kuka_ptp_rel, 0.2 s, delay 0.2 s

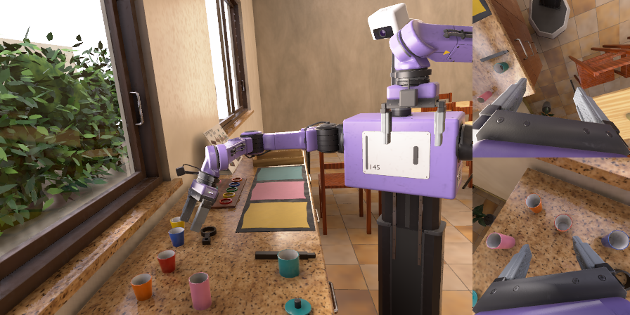R joints 89 68 95 91 -89 -85 -107, 628 -441 149, 50 -20 -84, -38 -93 -1, 82. L joints 147 32 69 96 96 122 -164, 410 106 375, 0 0 -100, 0 100 0, 94. Torso joints 785. Base. Camera 1218 272 543, -74 -63 -23, -63 77 -10

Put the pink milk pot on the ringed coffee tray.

R: PTP_REL {A1 0.01, A2 -7.27, A3 0.06, A4 -7.15, A5 -0.33, A6 2.42, A7 -4.95}
L: PTP_REL {A1 0.10, A2 -0.11, A3 -0.02, A4 -0.20, A5 0.00, A6 0.18, A7 -0.18}
SET_torso({t1 -1.1})
